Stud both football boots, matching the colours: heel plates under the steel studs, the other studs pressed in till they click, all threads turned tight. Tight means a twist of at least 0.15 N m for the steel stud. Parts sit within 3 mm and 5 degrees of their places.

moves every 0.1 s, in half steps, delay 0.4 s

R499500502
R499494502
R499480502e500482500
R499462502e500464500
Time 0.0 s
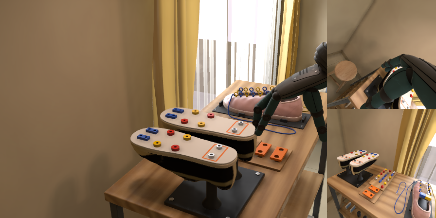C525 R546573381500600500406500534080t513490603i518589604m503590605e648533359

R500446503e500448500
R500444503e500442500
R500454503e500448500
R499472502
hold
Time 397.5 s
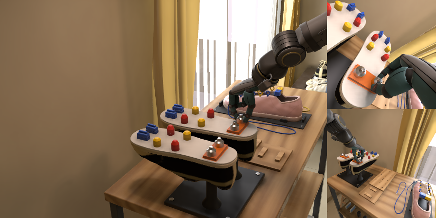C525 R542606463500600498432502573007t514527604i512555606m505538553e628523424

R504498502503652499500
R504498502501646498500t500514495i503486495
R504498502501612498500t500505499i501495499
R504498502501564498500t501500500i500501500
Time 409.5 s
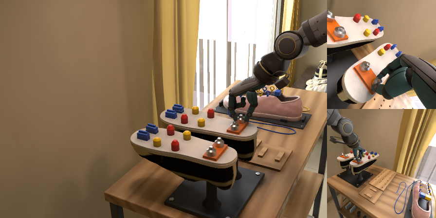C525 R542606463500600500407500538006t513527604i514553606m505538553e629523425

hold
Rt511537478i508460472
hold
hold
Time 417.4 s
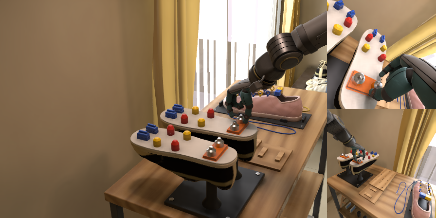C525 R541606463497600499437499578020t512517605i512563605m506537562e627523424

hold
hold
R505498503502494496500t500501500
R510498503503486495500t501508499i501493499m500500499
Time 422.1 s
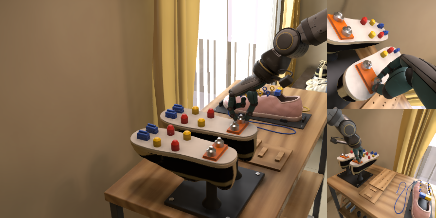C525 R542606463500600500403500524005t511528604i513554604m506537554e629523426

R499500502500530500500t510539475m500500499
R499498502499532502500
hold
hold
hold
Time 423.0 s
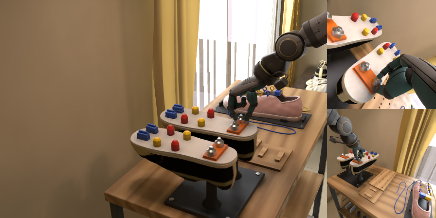C525 R542606463500600500408500538005t508528604i514554604m506538552e629523424

R498500504500530500500
hold
R500498504500510500500
hold
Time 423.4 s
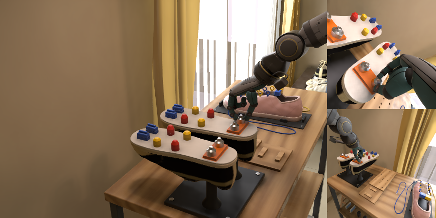C525 R542606463500600500408500540005t508528603i514554604m506538552e629523424

Rt517539474
R500500504
hold
hold
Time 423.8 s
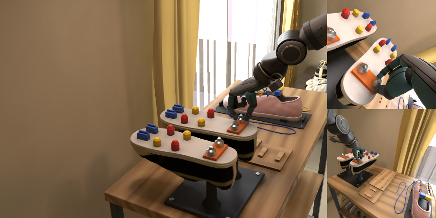C525 R542606463500600500414500551005t507528603i515554604m506538552e629523424

R501508503498512499500t507533480i505468479
R501508503498522499500
R501508503498524499500
hold
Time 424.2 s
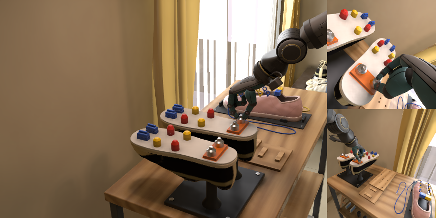C525 R542605463500600500414499551000t510532602i515551604m506538552e630523424

hold
Rt510533479i505467479
hold
R503508504499500497500
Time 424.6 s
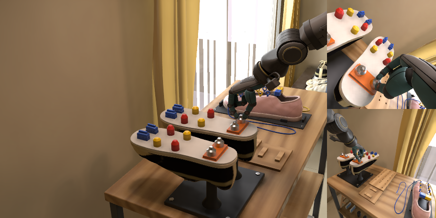C525 R542605463499600500418499558000t508532602i515551604m506538552e630523423

R499500502500500500500
hold
hold
hold
Rt510532481i504469480m500500501
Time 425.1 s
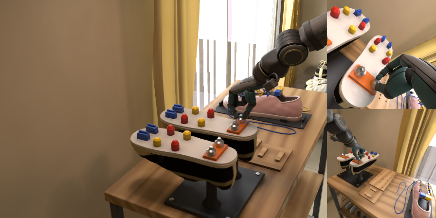C525 R542605463499600500420499560000t507532602i515551604m506538552e629523423

Rt508519491i502481490m500500504
Rt506497500i499500499m500499507
Rt505486502i498510501m500500507
Rt505484502i497512501
R499502502t504484502i497513502m500500504
Rt502493501i499505501
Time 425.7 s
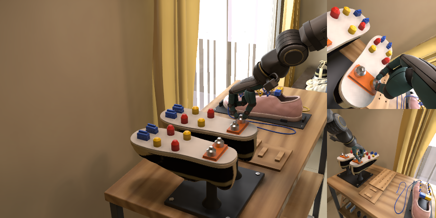C525 R542605463499600501420498560000t507532602i515550604m506537553e630523423

Rt500499500i499500500
Rt499502500i500498500
hold
hold
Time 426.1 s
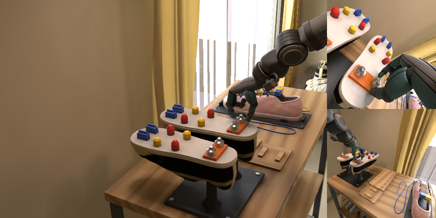C525 R542605463499600501420499560019t513518604i513561605m506537560e630523423

hold
R504496502499500497500
R504488502
R502480501
hold
R499488502
hold
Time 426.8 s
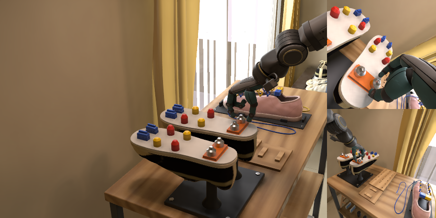C525 R542605463499600500420499560019t513517604i512561606m506537562e629523423

hold
hold
hold
R499500502500494500500t500501500i501497500
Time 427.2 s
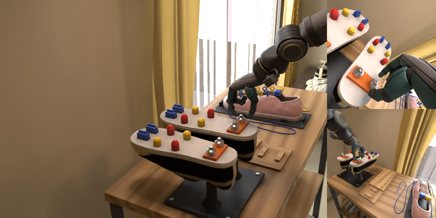C525 R542603463500600500420500560019t513517604i512561606m506537562e630523423

R501502503500486500500t500507499i501491498m500500499
R501502503500466500500t500502500i500497499m499500500
R501502503498446499500i500501500
R501500503500430500500m500500501
R500498504500416500500
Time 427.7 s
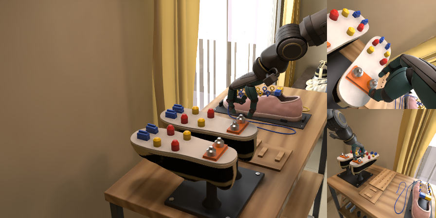C525 R542603463500600500420500560019t513517604i513561606m506537562e631523423

R498498504502404501500
R496500503501404503500
R496508500500428504500
R497516501
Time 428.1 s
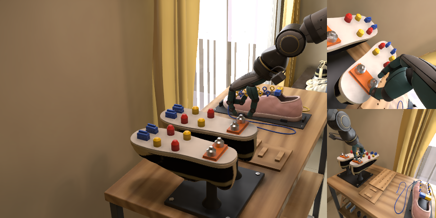C525 R543603463501600500408501540015t513520604i513559605m505537562e630523424

R500520500
R500518500
hold
hold
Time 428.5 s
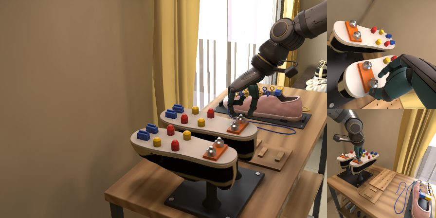C525 R542603463501600500400501493016t513519604i513559605m506537563e627524428

hold
hold
Rt500504500i500497500
Rt500505500i500495500
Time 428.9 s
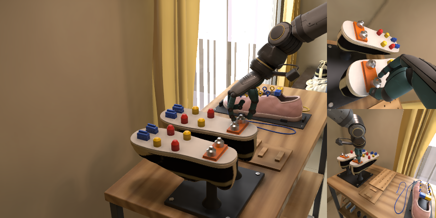C525 R542606463500600500401500486016t513519604i513559605m506537563e625524429

hold
Rt500504500i500495500
Rt500504500i499500500
Rt500499500i500498500
Rt501515495i502483494m500500498
Rt503530486i506468484m500500497
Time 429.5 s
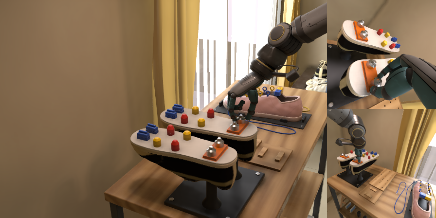C525 R542606463500600500401500486010t513523604i513556605m506537563e625524430

R501500503498508499500t506539477i509461475
R501498503498522499500m500500497
R501498503500530500500t506538477i509462475m500500497
hold
Rm500500497
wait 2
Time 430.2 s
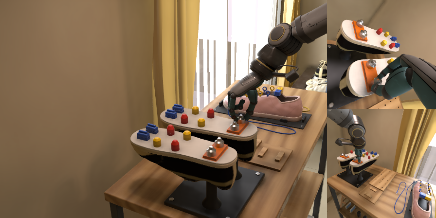C525 R542607463500600500401500490006t512527604i513553605m506537560e625524429

Rm500500498
R498498504500504500500
R500498504500518500500
R500498504500530500500t509538477m500501498
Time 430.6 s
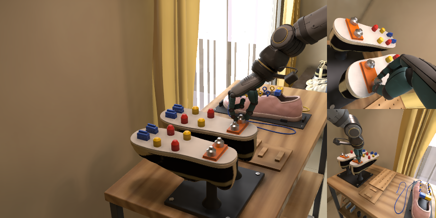C525 R542606463500600500400500500005t510527604i513553605m506537556e626524428

R500498504500530500500
hold
R500498504
hold
hold
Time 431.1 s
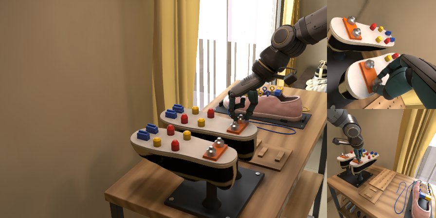C525 R542606463500600500400500506006t510527603i513553605m506537554e627523427

hold
R499498506500518500500
R499498506500530500500t512538477
R500498504500532500500
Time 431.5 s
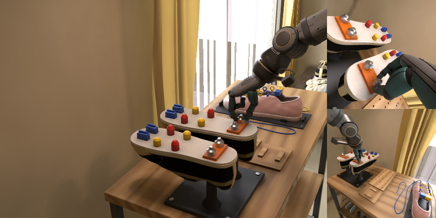C525 R542606463500600500401500514006t509527603i514553605m506538553e628523426

hold
hold
R502498505
hold
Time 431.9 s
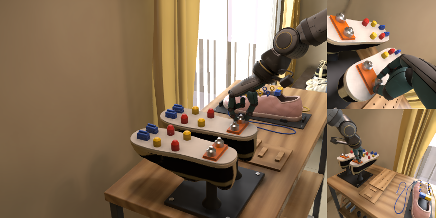C525 R542607463500600500403500523006t508527603i514553605m506538553e628523426

Rt514538476i508463476
R502498505501508498500
R502498505501520498500
R500498504500526500500
R502498505500522500500t515538476
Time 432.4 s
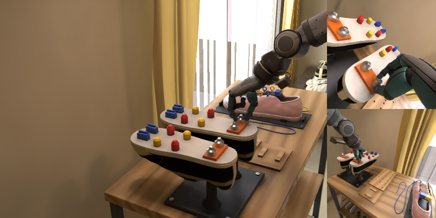C525 R542607463500600500404500529006t508527603i514553605m506538553e629523425

R502498505
hold
Rt517539476
hold
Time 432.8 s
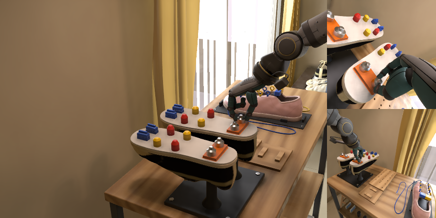C525 R542607463500600500407500537005t507527603i514553605m506538553e629523425

R501500503500500500500
hold
Rt517539475i508463477
hold
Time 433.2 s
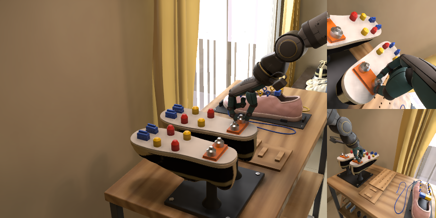C525 R542607463500600500408500540005t507527603i514553605m506538553e629523424

Rt516536480i506467481
R503498504500496500500t508516495i502485495
R502496505500490500500t500499500i500501500
R502494505500488500500t500499500
R502494505t500498500i499501500
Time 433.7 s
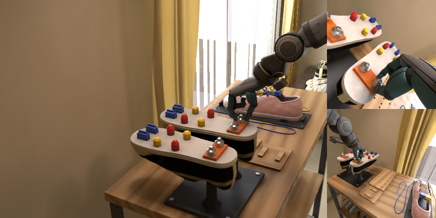C525 R542607463500600500408500539005t508527603i514553605m506538553e629523424

R501490503t500498500i499501500
R501484503i500502500
R503466504t502491500i499509500m500499504
R504444509t504486501i500515500m500500505
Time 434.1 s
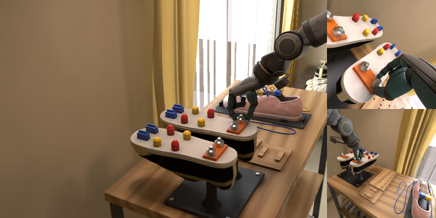C525 R542606463500600500406500535009t507525604i514555605m506538553e629523424

R515428526i499511500m500500505
R527424548t503493501i499505500m500500505
R540430569t502497500m499500504
R547440582m499499504
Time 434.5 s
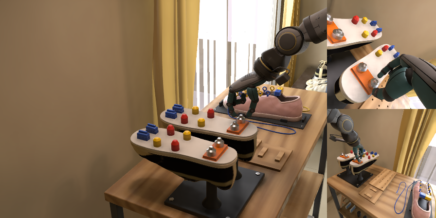C525 R542603463500600500406500534016t508520604i514560605m506537554e630523424

R546452579t501500500
R540462569
R528474549
hold
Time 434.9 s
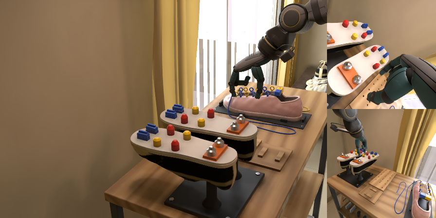C525 R547592470500600500406500534029t512511605i513568606m505537560e634522423

hold
hold
hold
hold
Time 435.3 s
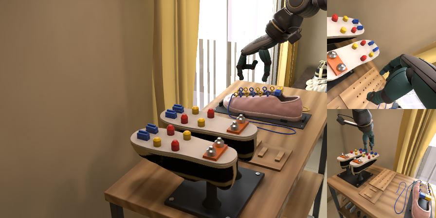C525 R553586481500600500406500534029t512510605i513568606m505536562e635522423

hold
hold
hold
hold
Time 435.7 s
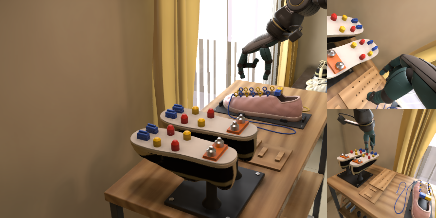C525 R553586481500600500406500534029t512511605i513568606m505536562e635522424

hold
hold
hold
hold
